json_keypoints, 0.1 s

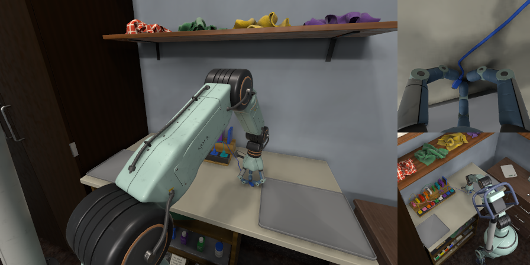R 571 -151 0, -1 0 -100, 63 -78 -1, 16, tips 0 -19 131, 13 7 130, -13 8 130. Base. Camera -150 -185 551, 85 35 -40, 38 -93 0
{"arm": {"points": [572.4, -150.9, 120.3, 559.4, -136.8, 0.5, 582.3, -165.1, 0.2], "thumb": [0.0, -18.5, 131.0], "index": [12.6, 7.3, 130.2], "middle": [-13.5, 7.6, 130.1]}, "base": [0.0, 0.0, 0.000]}

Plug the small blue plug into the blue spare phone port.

{"arm": {"points": [572.2, -150.7, 119.7, 557.3, -134.0, -0.1, 584.4, -167.7, -0.4], "thumb": [0.0, -19.5, 133.0], "index": [16.9, 10.4, 132.4], "middle": [-16.8, 10.0, 132.3]}, "base": [0.0, 0.1, 0.000]}
